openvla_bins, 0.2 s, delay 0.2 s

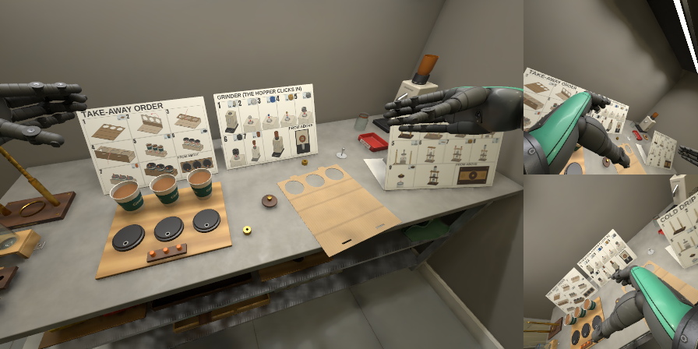R 246 -107 363, -94 14 32, 24 -40 88, 96, tips 15 -12 123, 21 106 124, 4 106 125, -13 107 122, -28 104 102. L -282 -87 295, 92 -6 39, 31 75 -59, 96, tips 15 12 123, 21 -106 124, 4 -106 125, -13 -107 122, -28 -104 102. Base. Head 2 37. Camera 570, 0 -74 -67

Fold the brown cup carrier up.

128 128 128 128 128 128 255 128 128 128 128 128 128 128 128 128 128 128 128 128 128 128 128 128 128 128 128 128 255 128 128 128 128 128 128 128 128 128 128 128 128 128 128 128 153 105 131 128 128
